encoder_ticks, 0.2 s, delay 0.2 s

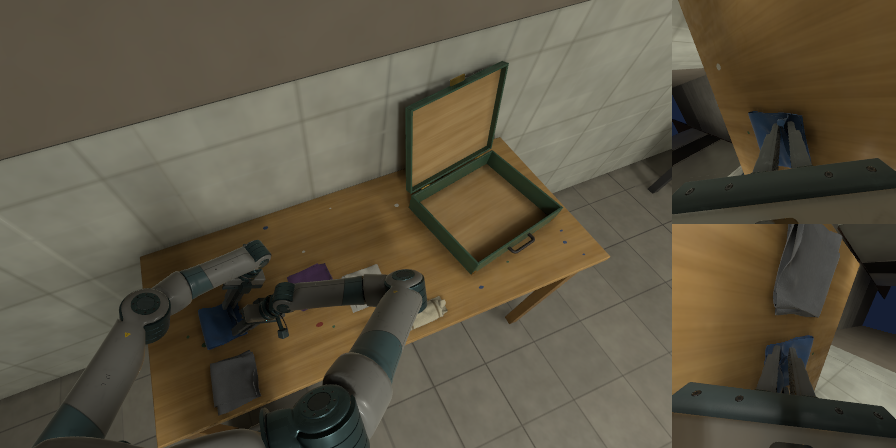R joints 46 46 -83 113 66 -35 61, 475 -50 29, 11 70 -70, -4 71 70, 15. L joints 73 -18 -117 45 85 -98 -112, 574 -38 28, -9 58 -81, -3 -81 -58, 15. Torso joints 806. Base. Camera 37 -265 1168, 51 -17 -84, -36 -93 -4
2566,2570,1100,3332,2799,1648,2738,15,2877,1839,711,2563,3013,930,775,15,806,0,0,2048

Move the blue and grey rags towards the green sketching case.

2585,2560,1100,3354,2743,1563,2808,15,2890,1873,738,2623,3017,969,797,18,806,0,0,2048
